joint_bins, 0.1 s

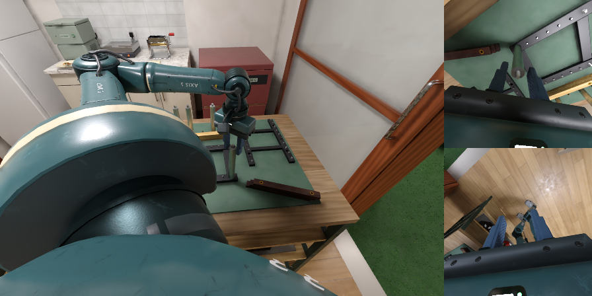R joints 143 73 -128 106 -73 99 -104, 388 -391 322, 0 1 -100, -73 -68 0, 46. L joints 38 92 -42 124 -91 86 -127, 327 397 177, 0 0 -100, -36 93 0, 36. Torso joints 466. Base. Head 57 43. Camera 74 70 559, 40 62 -68, 84 -54 0

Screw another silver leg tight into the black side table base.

128 128 128 128 128 128 128 106 134 127 136 127 135 141 128 105 128 128 128 128 128 128
